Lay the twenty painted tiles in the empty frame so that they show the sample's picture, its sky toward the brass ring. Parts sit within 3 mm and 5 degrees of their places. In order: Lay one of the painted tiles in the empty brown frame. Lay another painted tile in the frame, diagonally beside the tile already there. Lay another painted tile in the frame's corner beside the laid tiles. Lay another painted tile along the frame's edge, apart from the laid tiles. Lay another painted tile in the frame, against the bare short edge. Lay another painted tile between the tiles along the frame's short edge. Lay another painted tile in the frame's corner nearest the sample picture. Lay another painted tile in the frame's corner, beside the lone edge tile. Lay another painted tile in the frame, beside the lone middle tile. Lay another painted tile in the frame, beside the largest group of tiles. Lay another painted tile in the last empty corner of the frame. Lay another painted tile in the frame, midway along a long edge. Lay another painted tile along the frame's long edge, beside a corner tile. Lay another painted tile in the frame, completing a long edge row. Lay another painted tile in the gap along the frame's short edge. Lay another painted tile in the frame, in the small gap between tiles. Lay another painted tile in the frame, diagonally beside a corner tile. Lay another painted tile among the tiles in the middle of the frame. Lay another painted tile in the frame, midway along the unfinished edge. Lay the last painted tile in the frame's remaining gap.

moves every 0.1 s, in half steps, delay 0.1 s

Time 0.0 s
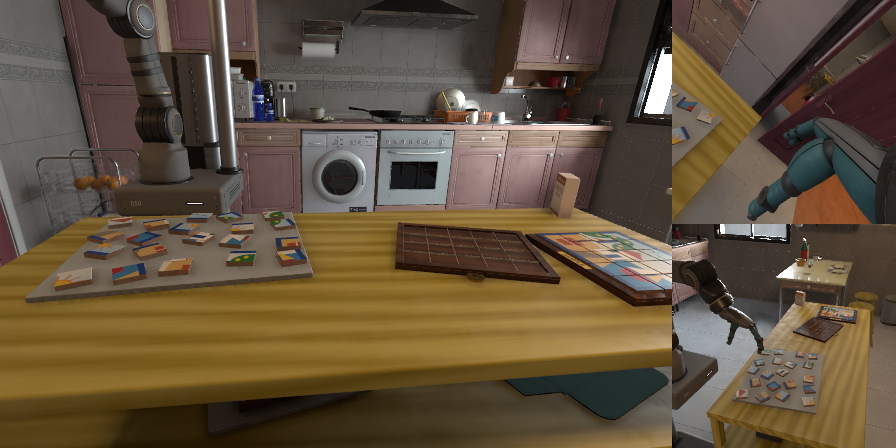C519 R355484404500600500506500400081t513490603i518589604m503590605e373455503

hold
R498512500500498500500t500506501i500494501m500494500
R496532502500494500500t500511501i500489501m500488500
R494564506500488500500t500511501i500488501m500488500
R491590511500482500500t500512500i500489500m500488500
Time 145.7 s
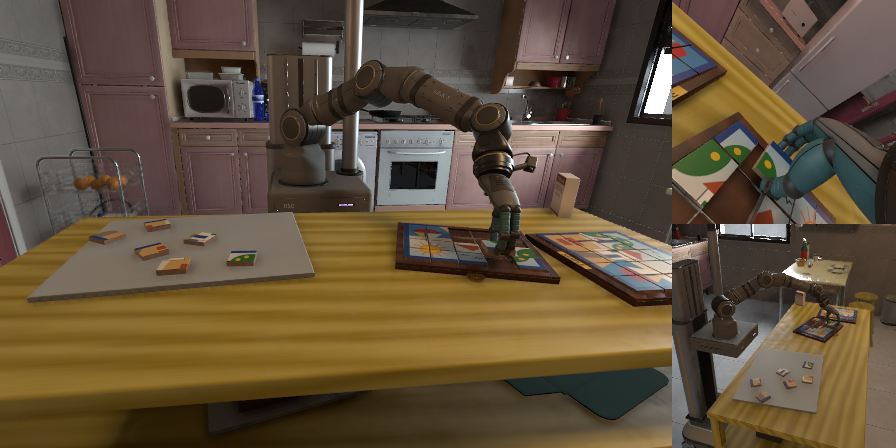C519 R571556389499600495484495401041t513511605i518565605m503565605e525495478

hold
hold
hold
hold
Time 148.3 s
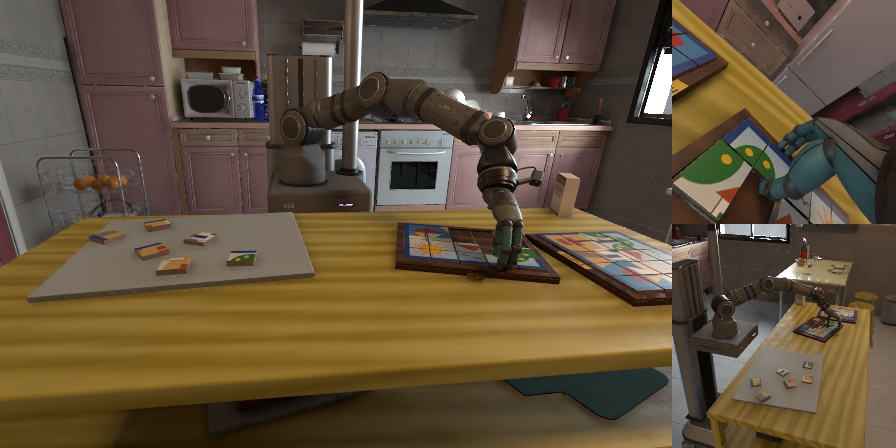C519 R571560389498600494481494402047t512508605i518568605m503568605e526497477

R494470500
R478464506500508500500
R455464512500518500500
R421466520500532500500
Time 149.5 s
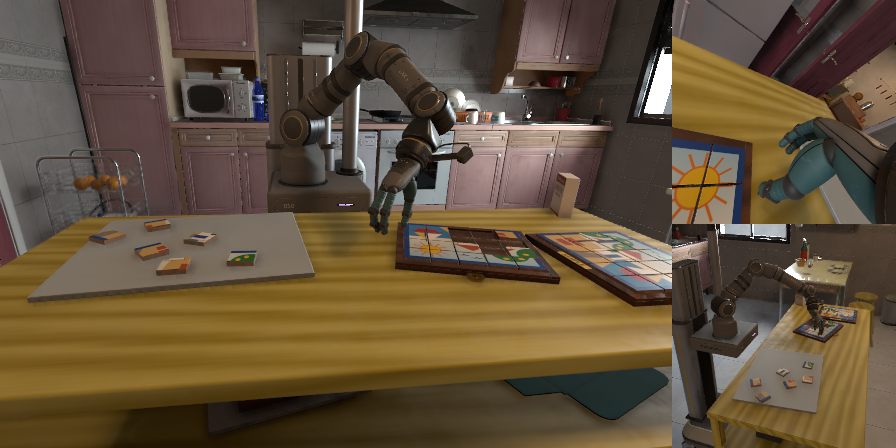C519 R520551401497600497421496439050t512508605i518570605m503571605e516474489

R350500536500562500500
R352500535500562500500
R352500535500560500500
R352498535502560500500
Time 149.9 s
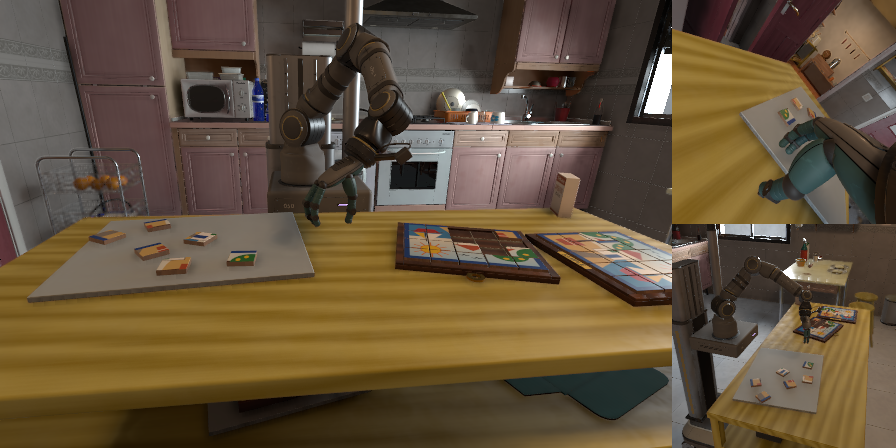C519 R493551408497600498404496473050t512508605i518570605m503571605e511470488

R352500535502560500500
R352500535502560498500
R352500535500558498500
R354498535500558500500
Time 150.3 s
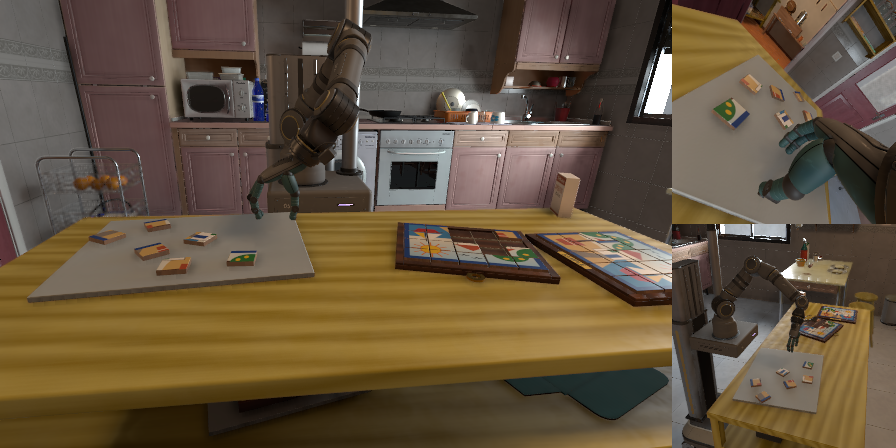C519 R466551414498600500401498511050t512508605i518570605m503571605e505470483

R354498535500560500500
R354500535500560500500
R354500535500560500500
R354500537500558500500
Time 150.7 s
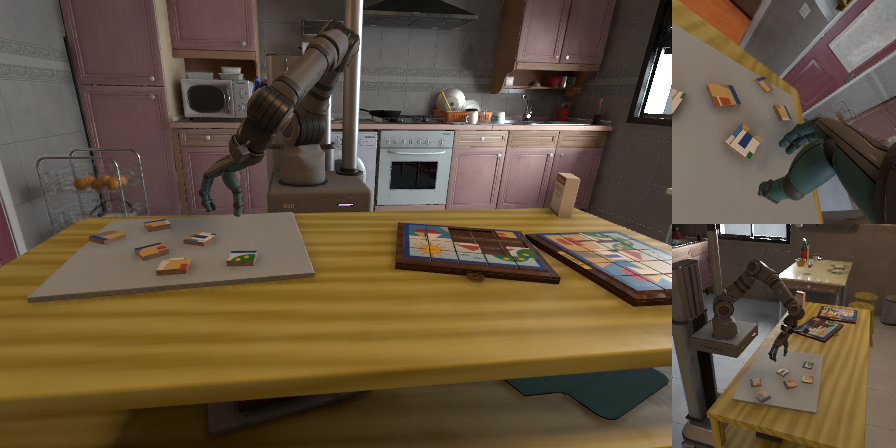C519 R439551420498600501412498547050t512508605i518570605m503571605e498473474

R356502535500558500500
R368512532498552500500
R386520529498546500500
R415522521498534500500
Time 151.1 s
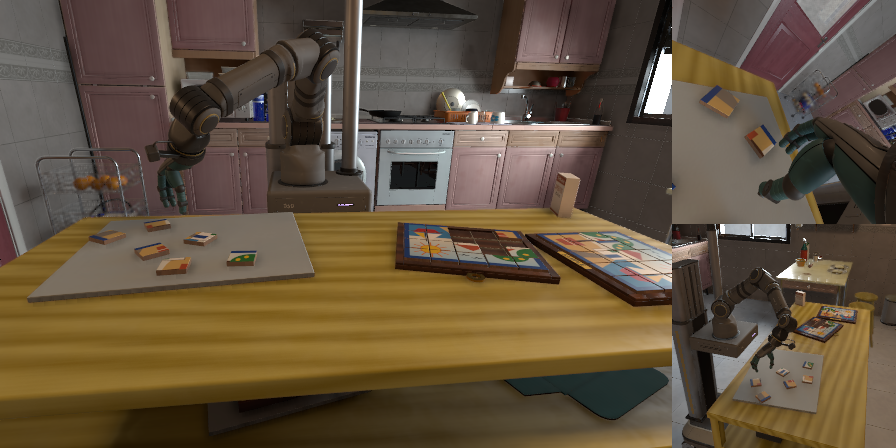C519 R415553426499600501433499574050t512508605i518570605m503571605e485480463

R441520515500524500500
R470518506
R488516503500504500500
hold
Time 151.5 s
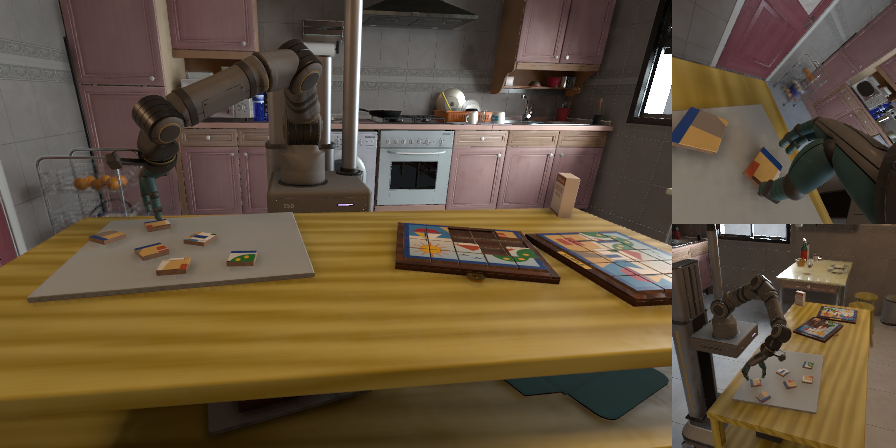C519 R407556428500600501441499581050t512508605i518570605m503571605e479485459

hold
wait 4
R502500500
hold
hold
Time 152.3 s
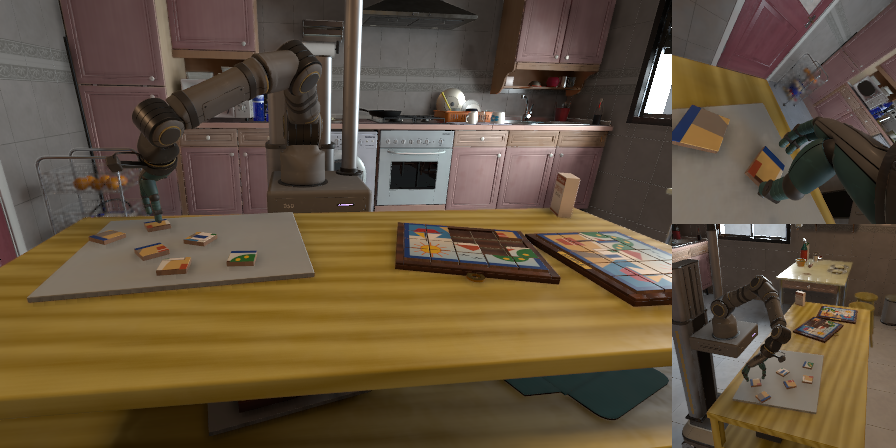C519 R407557428500600501441499581050t512508605i518570605m503571605e479485459

hold
R500514500
R500526500
R500528500
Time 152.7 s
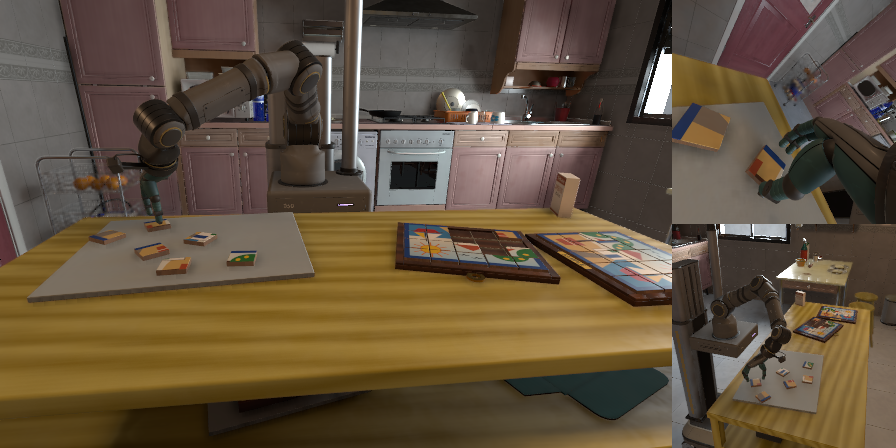C519 R407559428500600501441499581050t512508605i518570605m503571605e479485459

R498520500
hold
hold
hold
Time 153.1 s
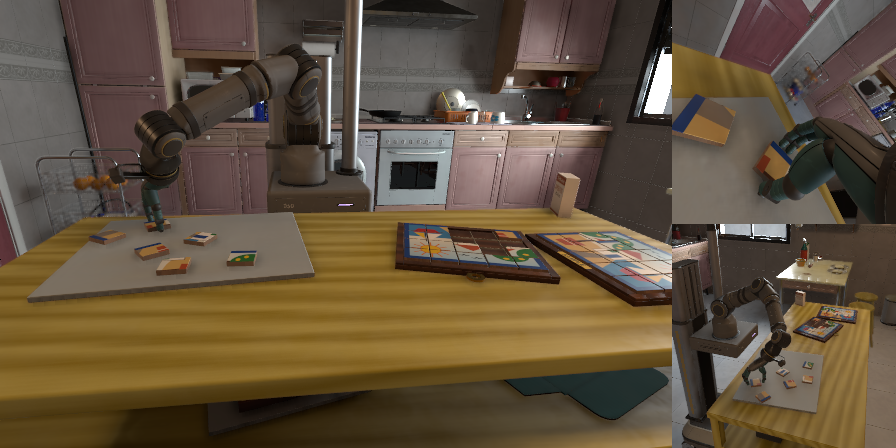C519 R407562428500600501441499581050t512507605i518570605m503571605e479487458

R500500498t501503500i500496500m500497500
R500502498t501509500i500494500m500495500
Rt500510500
Rt500505500i500495500m500495500
Rt500499500i500500501m500495500
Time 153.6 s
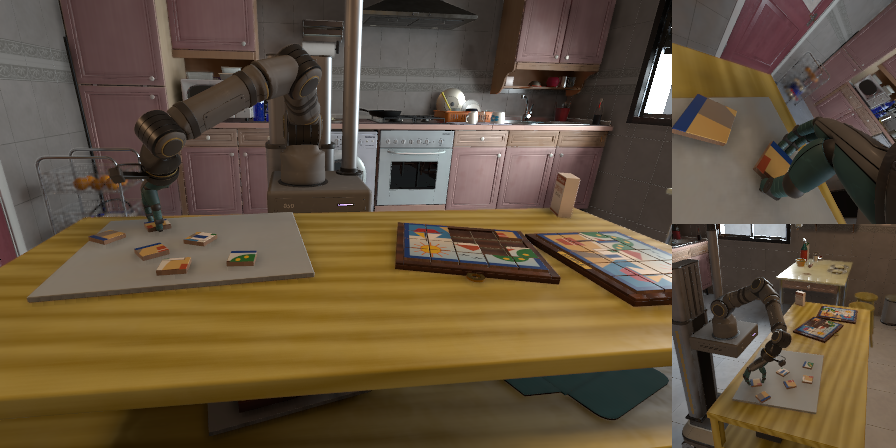C519 R407562428500600501441499581041t512511605i518565605m503566605e479487458

R500500502t500502500i500499500m500499500
R500486500t501505500i500498500
R504470500500498502500t500506499
R518460497500488502500t500506499i500497499m500499499
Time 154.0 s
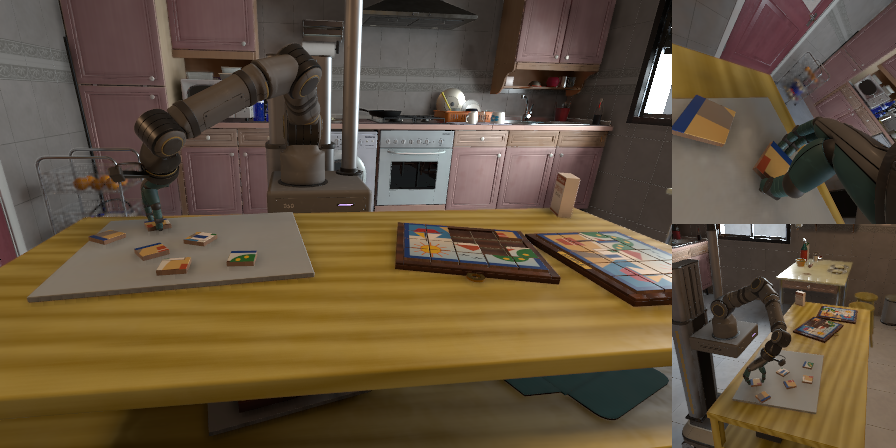C519 R407559428499600501441499580041t513512605i518565605m503566605e479486459

R540462495500476500500i500496499m500498499
R569462491500458500500
R591462487500444500500
R607472482500432500500
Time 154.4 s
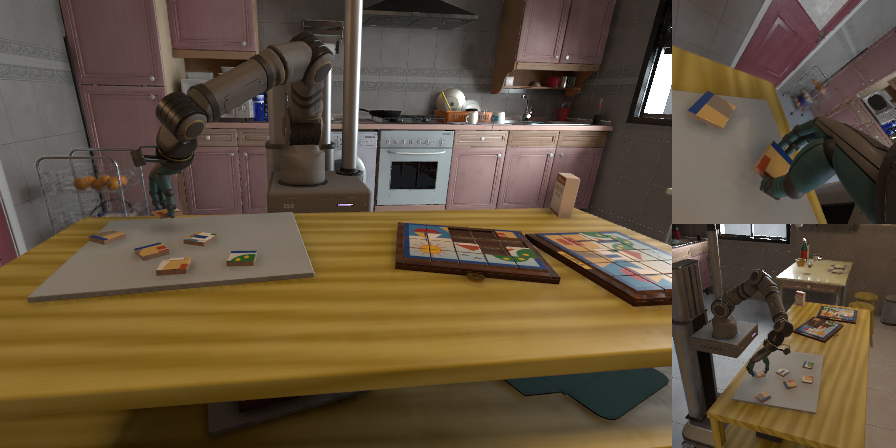C519 R418552427499600500424499565041t513512604i518565605m503566605e488477467

R615488477502428500500
R616498469502426502500
R619500461502426502500
R621500455500426500500
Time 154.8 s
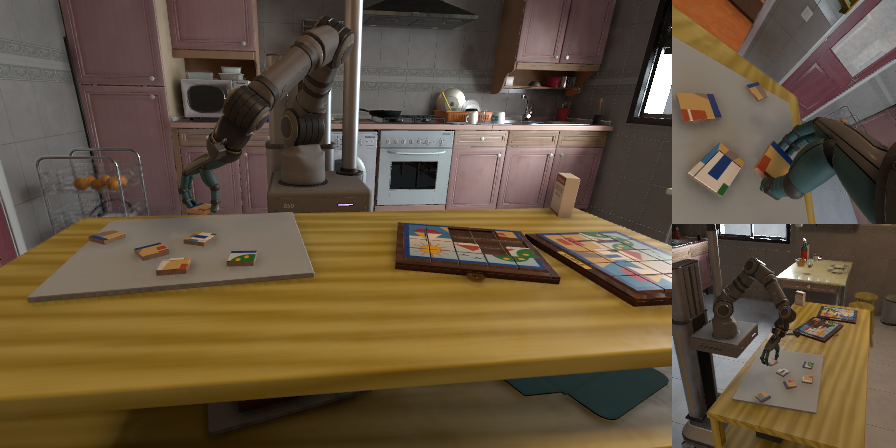C519 R439551422498600500403498524041t513512604i518565605m503566605e498468480

R624500448500426500500
R628500446500426500500
R632500446500426500500
R635500450500426500500
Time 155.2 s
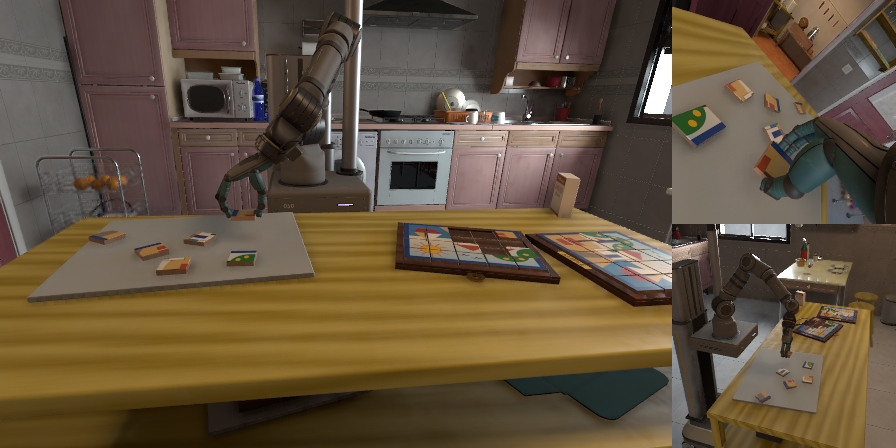C519 R463551412497600499403497477041t513512604i518565605m503566605e502465488

R637500455500426500500
R638500463500426500500
R636498469500426500500
R635498480500426498500
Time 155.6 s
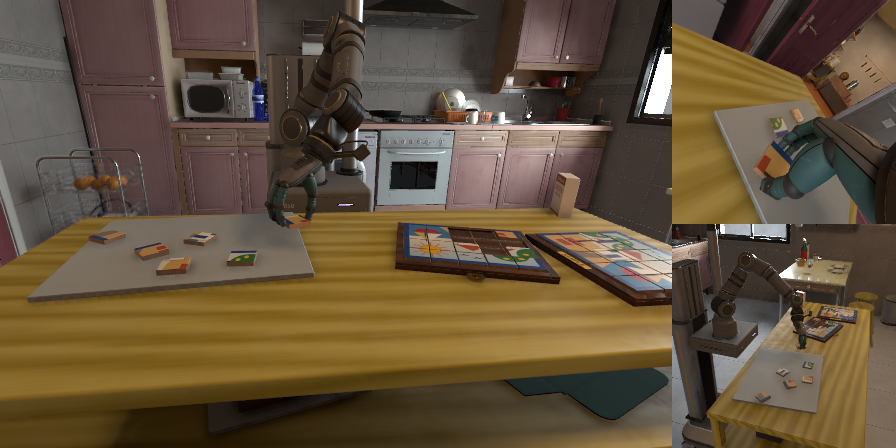C519 R489551405497600498424497435041t513512604i518565605m503566605e504464492

R631500486500426498500
R626500494498426498500
R622500501498426500500
R617500509498426500500
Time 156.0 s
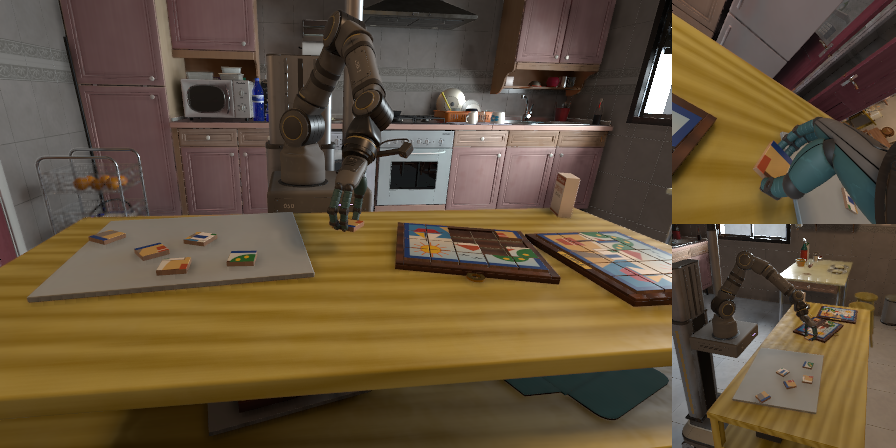C519 R513551404498600497462496407041t513512604i518565605m503566605e504463495

R611500513500426500500
R604498518500426498500
R598498521500424498500
R594500523500424498500
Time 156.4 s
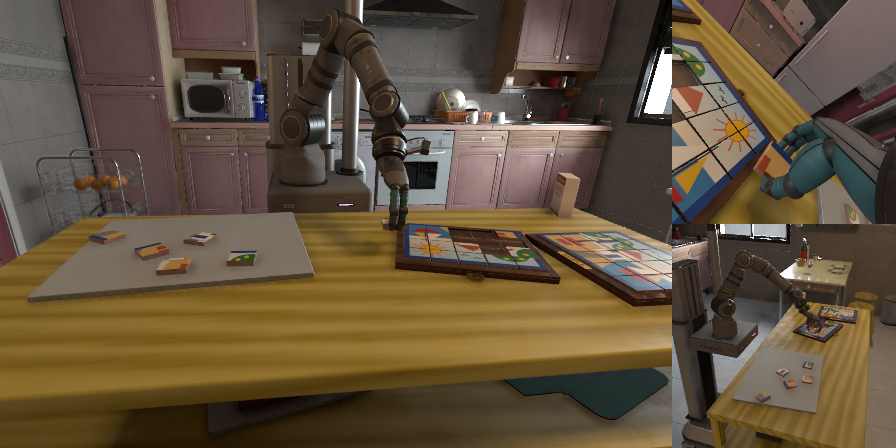C519 R533551407500600496509496400041t513512604i518565605m503566605e501462495

R594500523500426498500
R596500521500426498500
R598500517500426498500
R603500508500424498500
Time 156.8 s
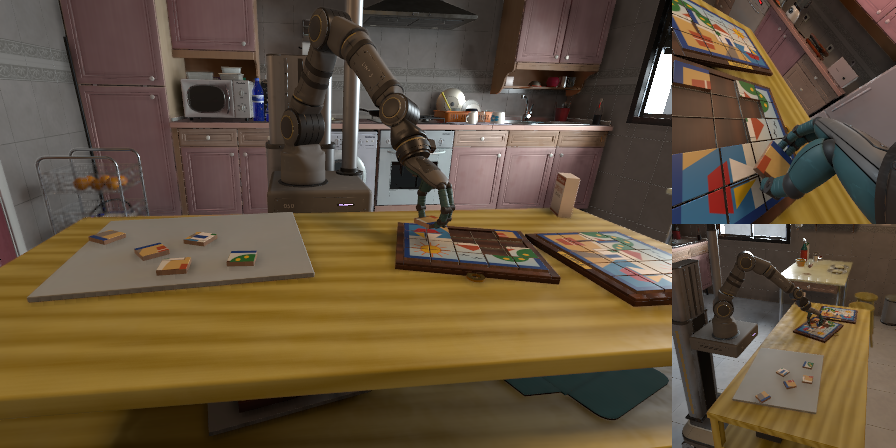C519 R551551412501600496554495416041t513512604i518565605m503566605e494463487

R606500500502424498500
R612500493502426498500
R612502489502426496500
R605514488502432496500
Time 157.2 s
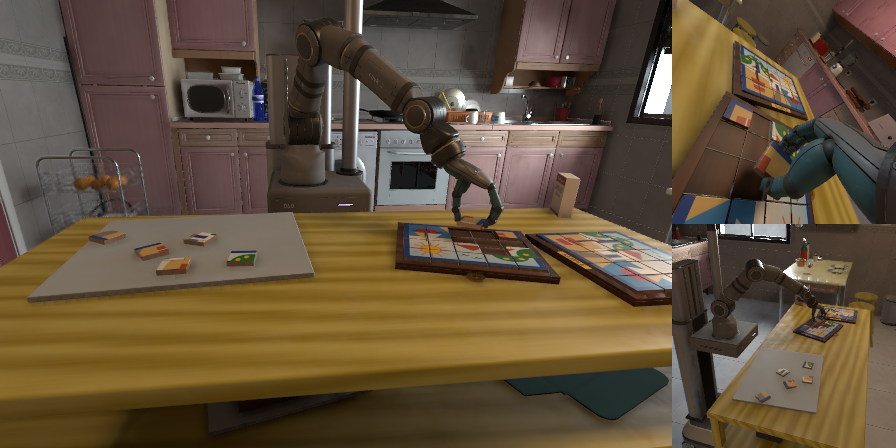C519 R574552411504600497589495455041t513512604i518565605m503566605e490474469

R589524487502440496500
R567528491502454498500
R546524494500468498500
R524520496500484498500
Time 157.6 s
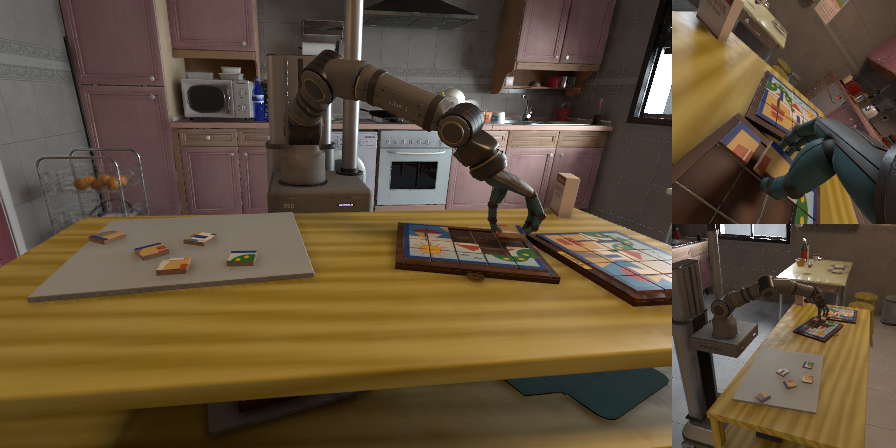C519 R586556410505600499598495481041t513512604i518565605m503566605e496492459

R508516499
R500510500
hold
hold
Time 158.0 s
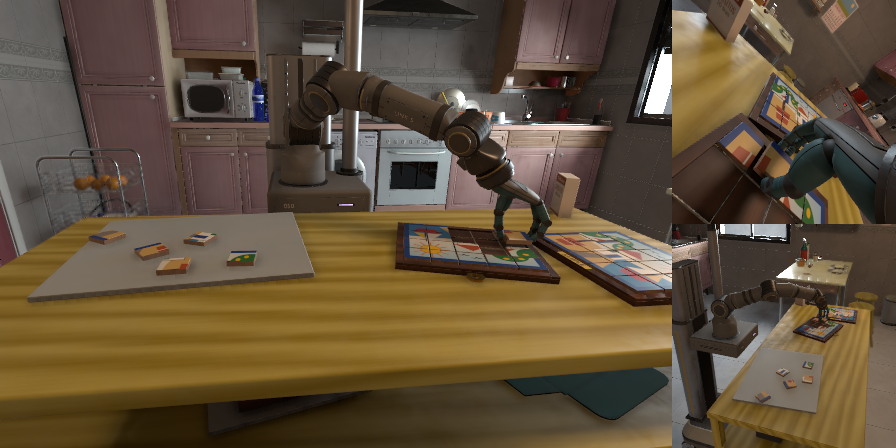C519 R587558410506600499598494482041t513512604i518565605m503566605e497494458

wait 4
R496496500
hold
hold
hold
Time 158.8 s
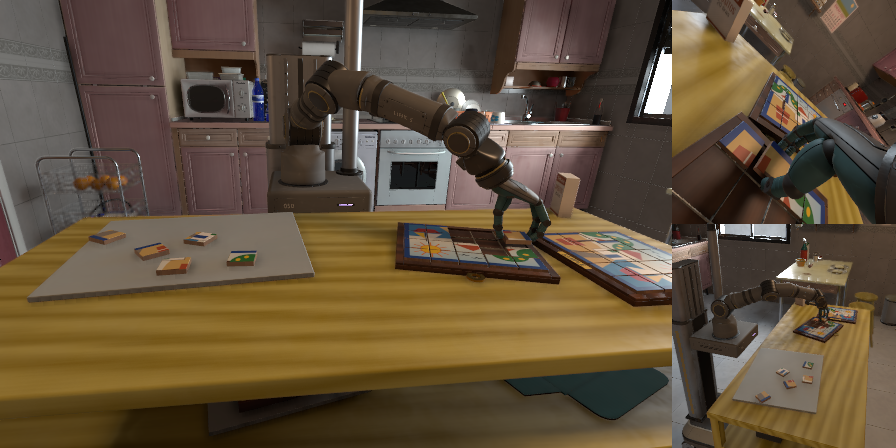C519 R587558410506600499598494482041t513512604i518565605m503566605e497494458

R498504502498498500500
R500510502496498498500
R500512502
R498512502
R498506500498500500500
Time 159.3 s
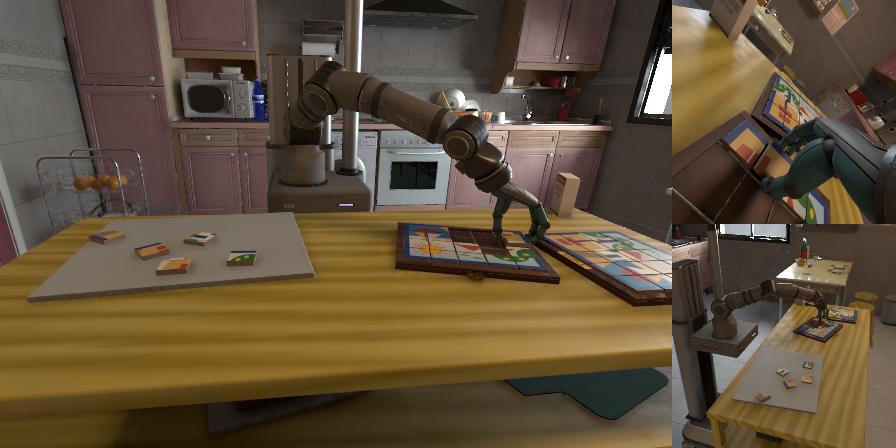C519 R587560410506600497598493483041t513512604i518565605m503566605e496494458

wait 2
R498498500
hold
Rt500504500i499498500
R498500500502502498500t500501500i500499500m500499500
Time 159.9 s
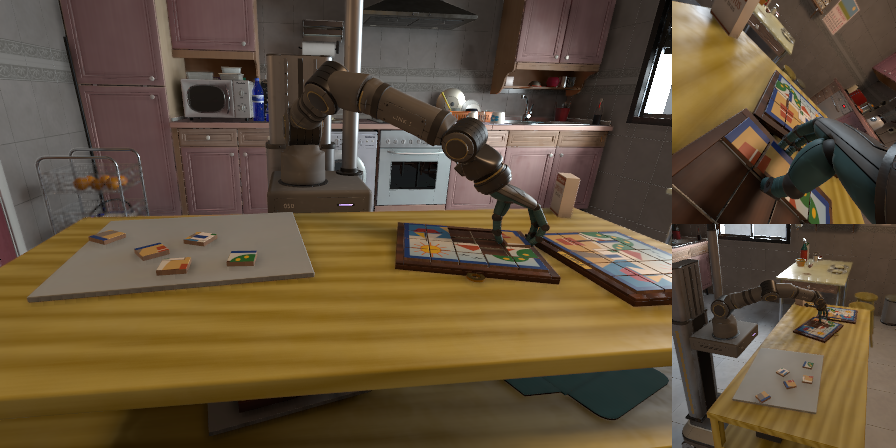C519 R587561410506600496598493483041t513512604i518565605m503566605e496494458

Rt500499500i500501500m500501500
Rt500499500m500502500
Rt500498500i500502500m500503500
Rt500497500i500503500m500503500
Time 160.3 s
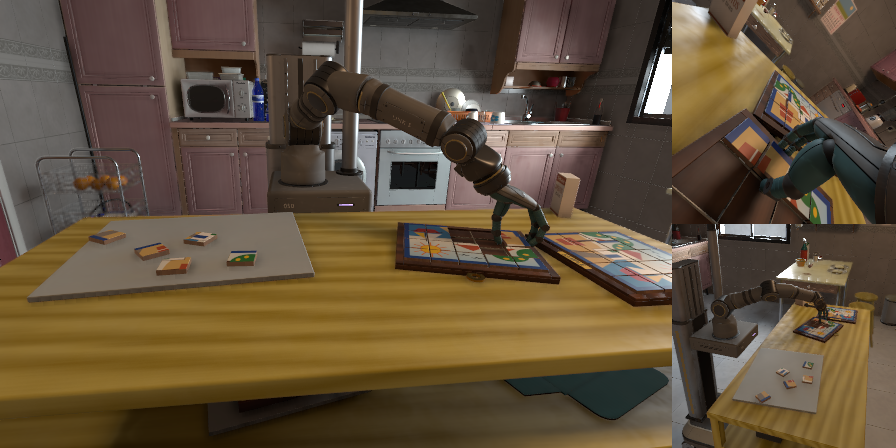C519 R587561410507600497598493482044t512510604i518566605m503567605e496494458

R498494500i500504500m500503500
R498480500
R494468500i500502500
R478462498500498500500
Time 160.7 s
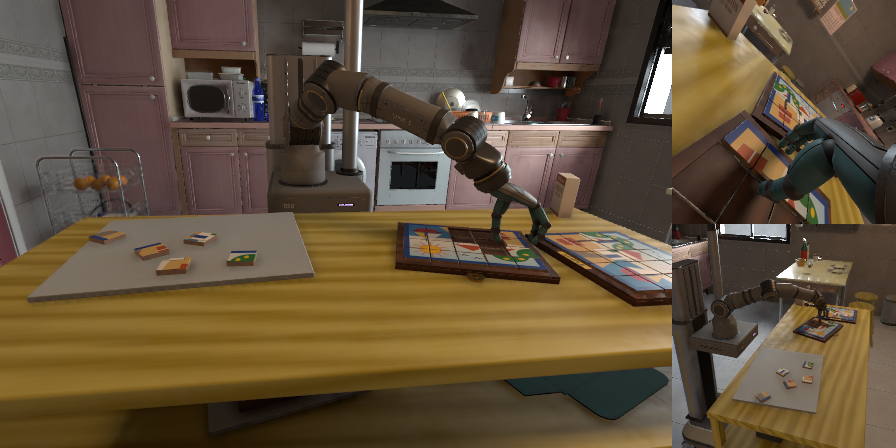C519 R587558410507600497598493482050t512508604i518570605m503570605e496493458

R453466494
R419466486502494502500
R390468482502494502500
R368478478502492502500
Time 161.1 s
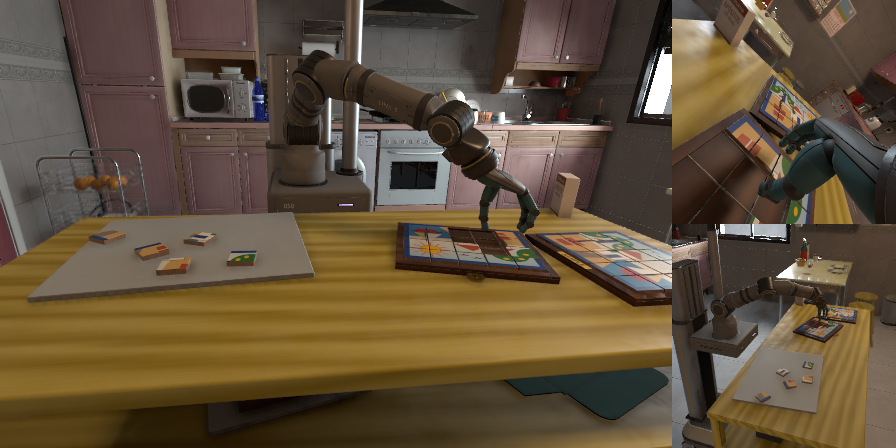C519 R574552408506600498599493485050t512508604i518570605m503570605e486488458

R358490477500490502500
R354498477502490502500
R352500477502490502500
R352500477502490502500
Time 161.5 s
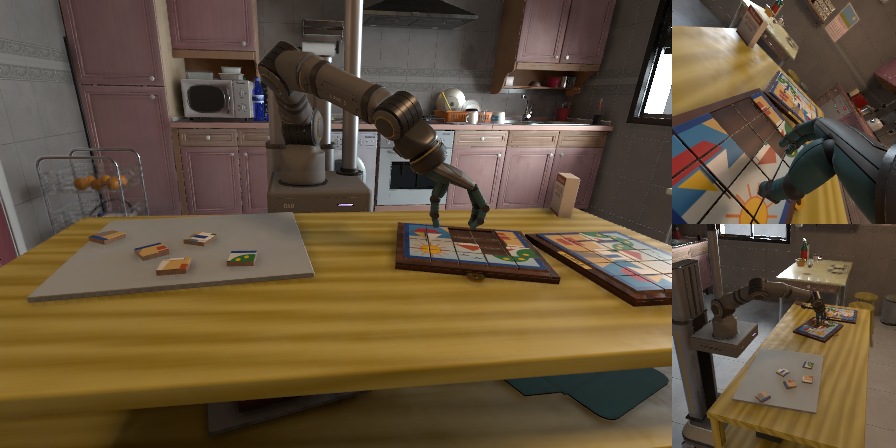C519 R545551403505600498599495491050t512508604i518570605m503570605e468485460

R352500475502490502500e415512517
R352498475502490502500e423516518
R352498477502492504500e431518517
R352500477500492504500e441516519
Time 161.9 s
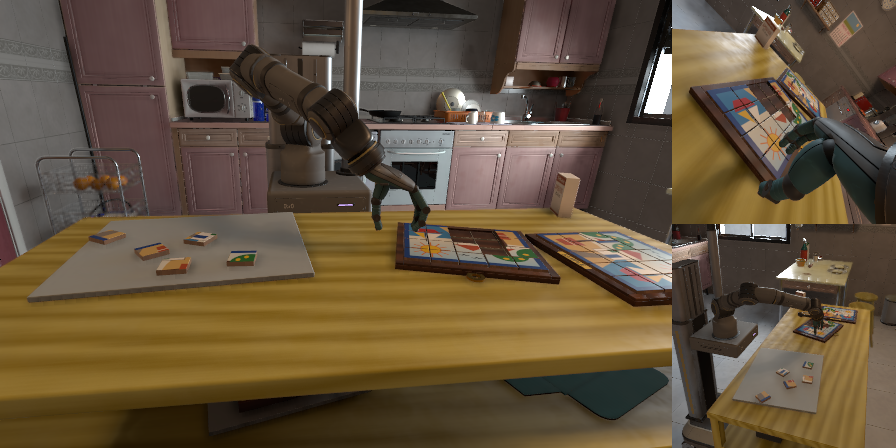C519 R521551399505600499600495496050t512508604i518570605m503570605e453488463

R354500477500490504500e449518516
R354500477502490502500
R354500475502490502500
R354500475500492502500
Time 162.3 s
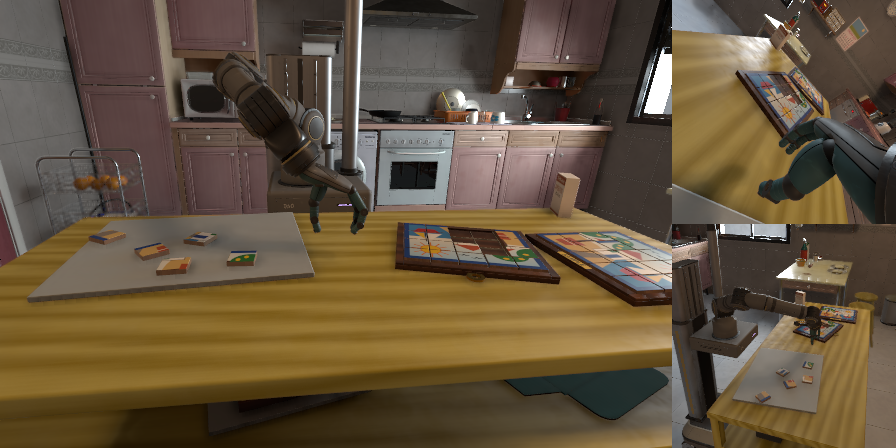C519 R494551395503600500600497502050t512508604i518570605m503570605e444492465

R356502477500492504500
R368510480500492504500
R386520483502492504500
R417524486500494502500
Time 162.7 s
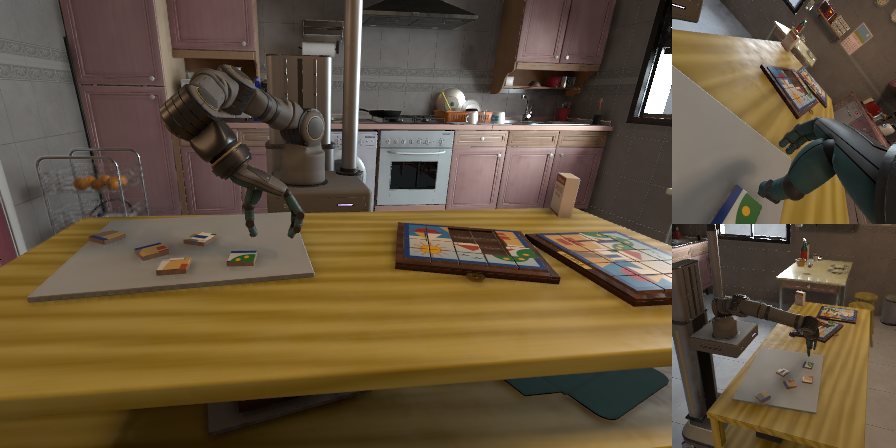C519 R469552391502600500600498507050t512508604i518570605m503570605e442498464

R443522490500496502500
R471518494
R488514497
R498510500
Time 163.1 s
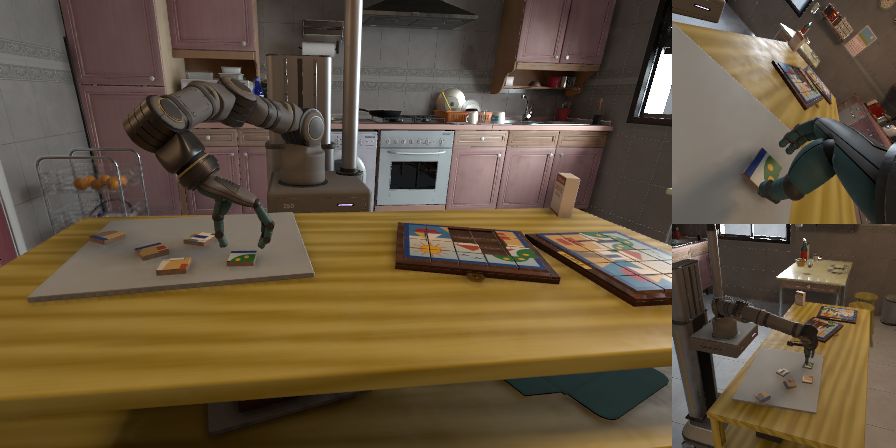C519 R462556390501600500600499509050t512508604i518570605m503570605e442503461

hold
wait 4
R502500500
hold
hold
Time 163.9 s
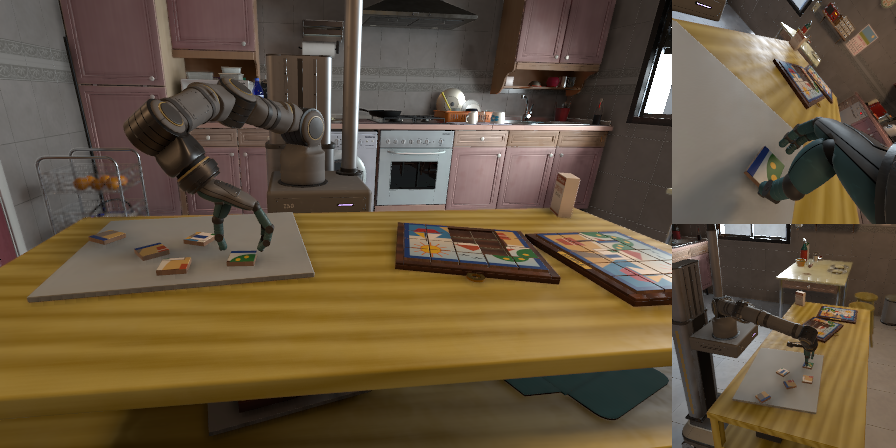C519 R462557390501600500600499509050t512508604i518570605m503570605e442503462

hold
R498512500
R498526500500502500500
R498528500
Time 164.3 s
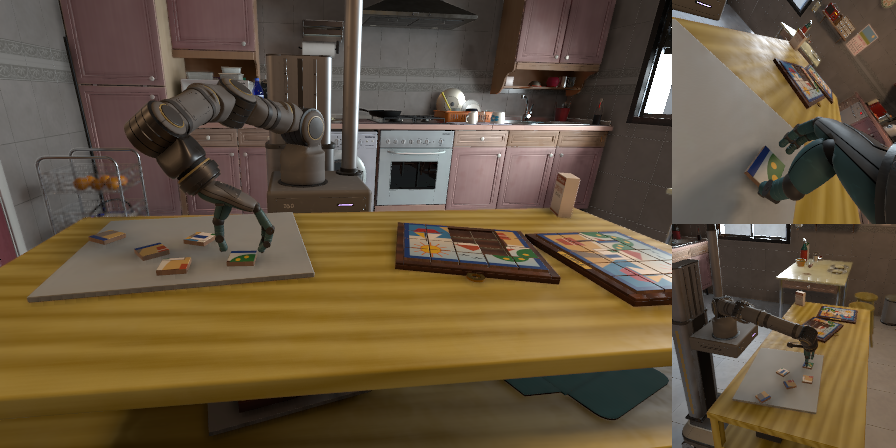C519 R462559390501600500600499509050t512508604i518570605m503570605e442504462

R498520500
R500510500
hold
hold
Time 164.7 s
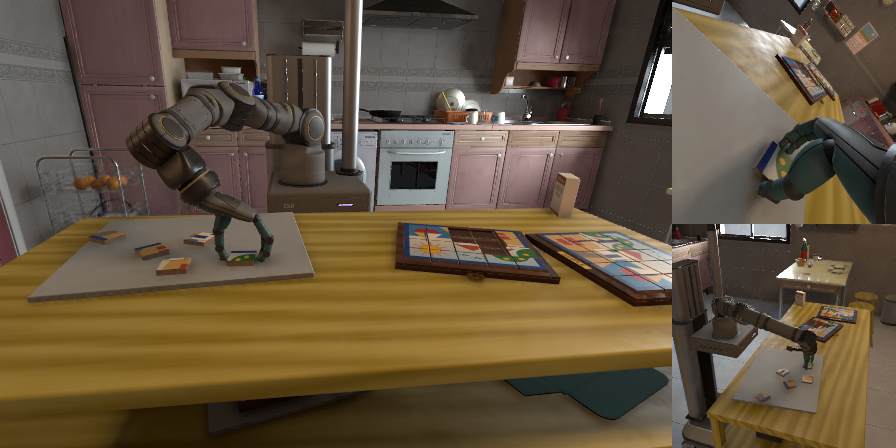C519 R462561390501600500600499508050t512507604i518570605m503570605e441505461

hold
R500502500t500506500i500494500m500495500
Rt500511500
Rt500507500
Ri500495500m500495500
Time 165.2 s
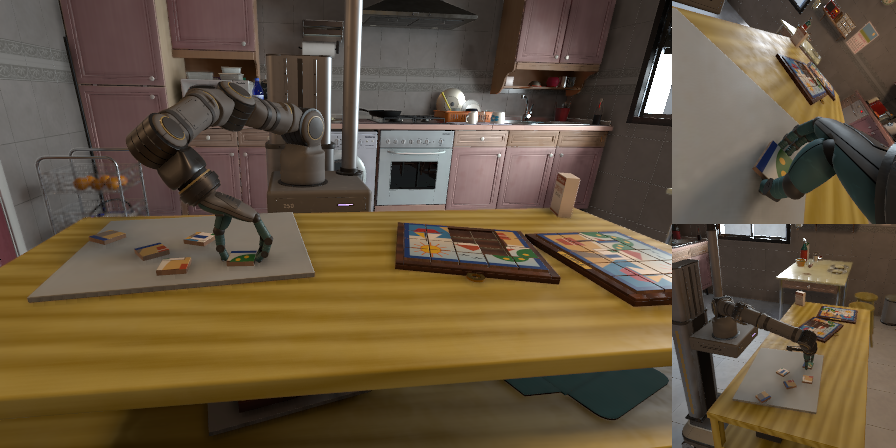C519 R462561390501600500600499508041t512511605i518565605m503565605e441505461

Rt500501500i500499500m501500500
R500500500t500505500i500497500m500499500
R500488500
R502472500
R518462501500508500500t501505499m500498500
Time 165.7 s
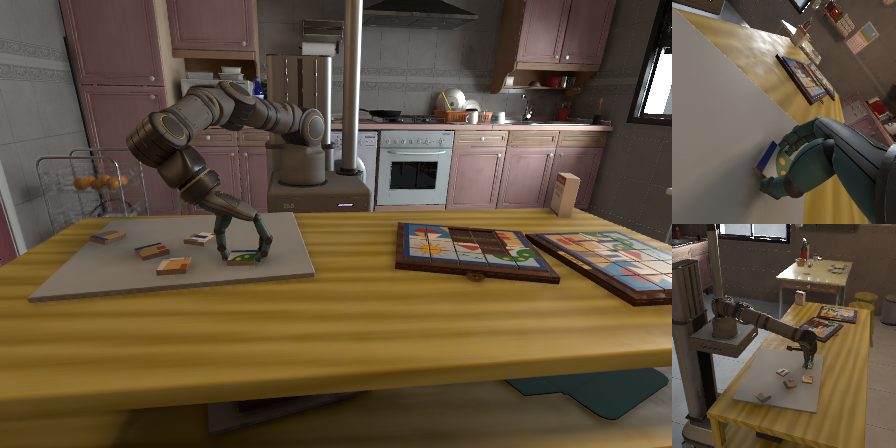C519 R462559390501600500600499508041t512512605i518565605m503566605e442504462

R540460503500518498500i499496500
R571460507500534498500e481444536
R597460509500548496500e483432543
R621472507500558496500e497430540
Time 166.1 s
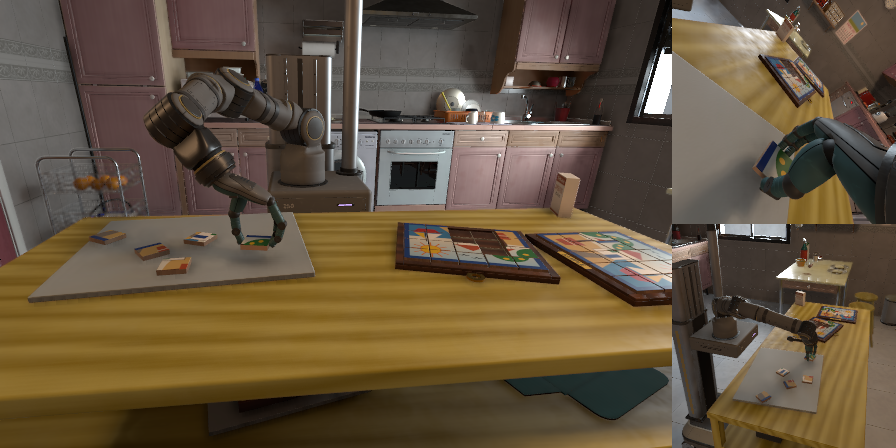C519 R473552390502600500599498490041t513512604i517565606m503565605e439495467

R632486500500562494500e518430529
R637496485498564494500e541440511
R634500472498564494500
R633500462498562496500
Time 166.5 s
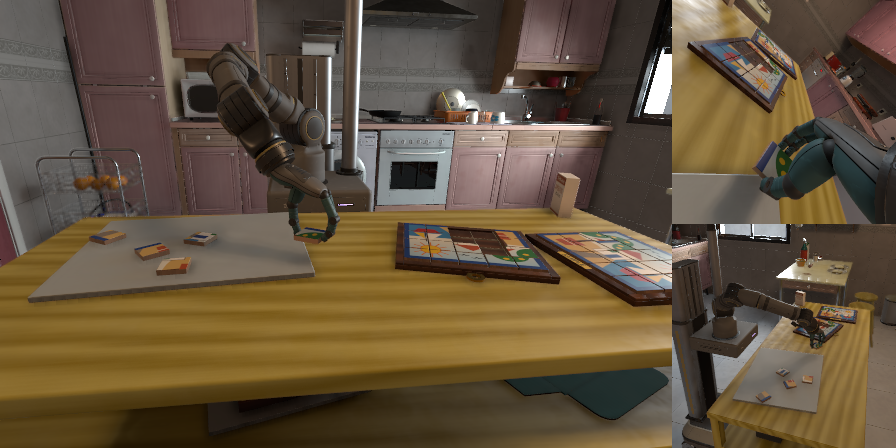C519 R500551388504600498585495448041t513512604i517565606m503565605e446483470

R633500460498558496500
R636500465496556498500
R639500477494556498500t499505500
R638498495494554498500
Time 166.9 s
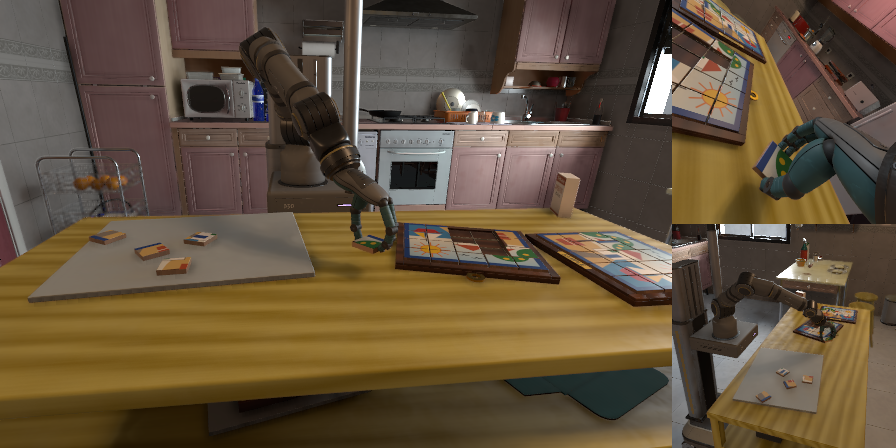C519 R525552383504600495562494422041t512512604i517565606m503565605e467476467

R635494512494554498500
R631494532494556498500e665478554
R630492548494560498500e658490568
R623492563492564499500e651504581
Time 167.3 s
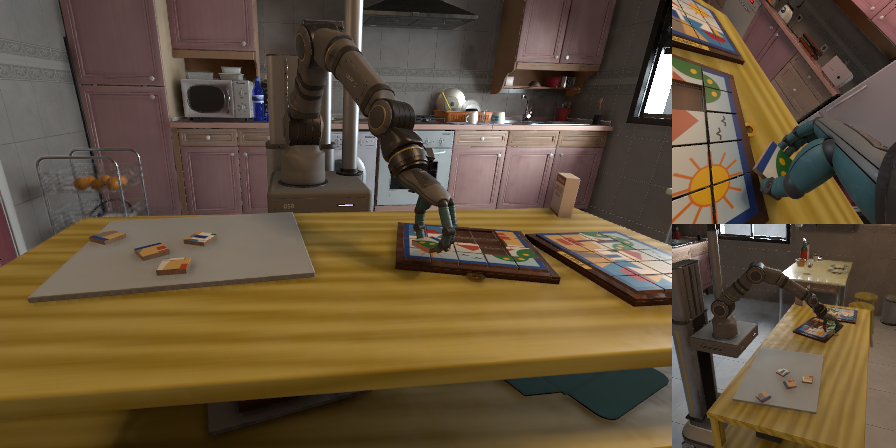C519 R549552389503600492530492405041t512512605i517565606m503565605e496472475

R620492569490566501500
R611502560490564501500
R602514544492558501500
R578522526494544500500
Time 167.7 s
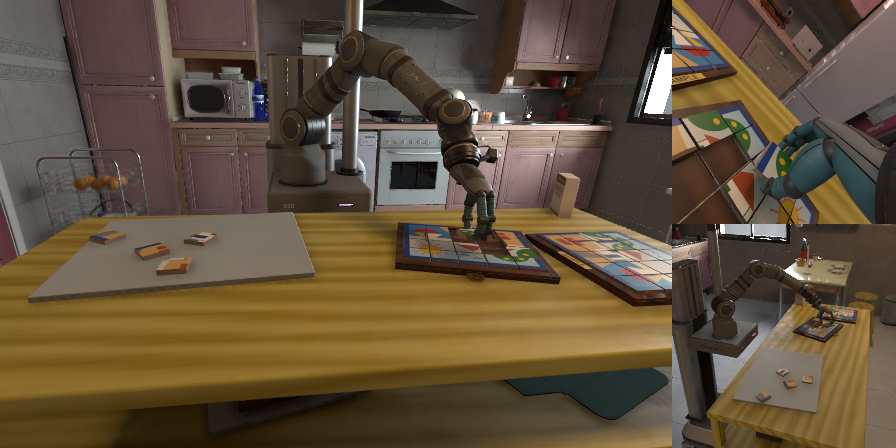C519 R568553399499599487492487401041t512512605i517565606m503565605e519478486

R555522516496530502500
R529518508498516502500
R512516503
hold
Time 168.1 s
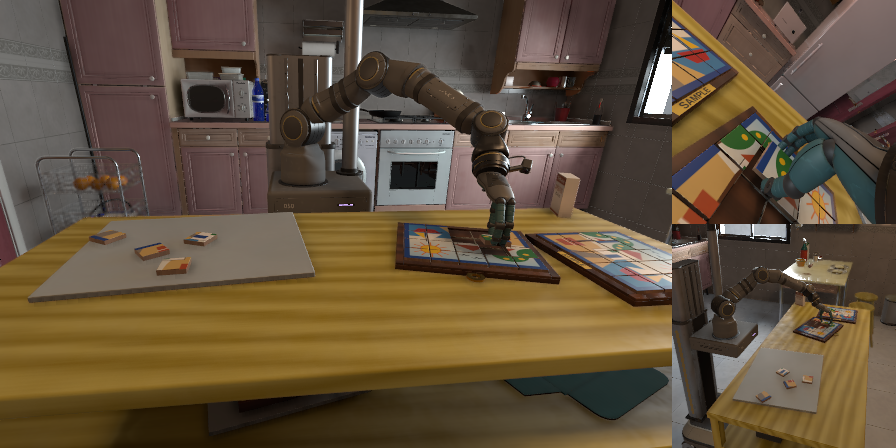C519 R574557401497599487482486403041t512512605i517565606m503565605e526486486

hold
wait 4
R496498498
hold
hold
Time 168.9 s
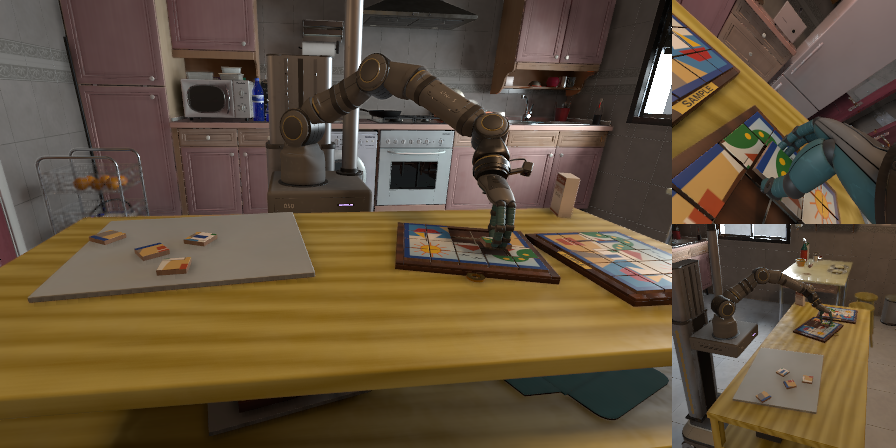C519 R574557401497599486483486403041t512512605i517565606m503565605e526487486

hold
R498506500498502500500
R498512500
R500516500498502498500
